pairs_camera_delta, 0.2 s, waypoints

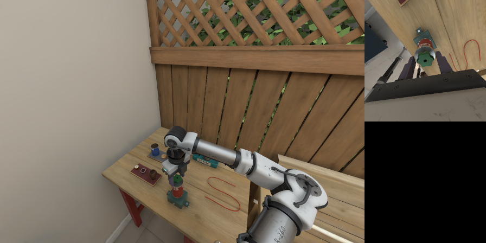R -23 248 536, 0 86 50, 72 -35 60, 52. Base. Camera 650, 0 -86 -50

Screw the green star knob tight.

position x=+0 y=+0 z=+0 rotation rx=+0.0 ry=+0.1 rz=+0.0 grip=-28 | base forward=+0 left=+0 turn_left=+0.0
